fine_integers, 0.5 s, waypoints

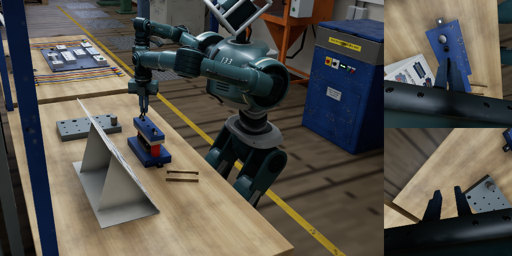R 288 -402 242, -1 0 -100, 49 87 0, 26. L 388 -100 183, -3 -4 -100, -86 51 0, 5. Base. Camera 859 1292 809, -40 -81 -43, -90 43 4
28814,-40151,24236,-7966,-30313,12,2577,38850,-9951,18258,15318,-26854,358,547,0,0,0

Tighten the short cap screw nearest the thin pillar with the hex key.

28803,-40060,24249,-8002,-30345,-4,2577,38359,-658,19458,22267,-22029,-47,0,1,12,0
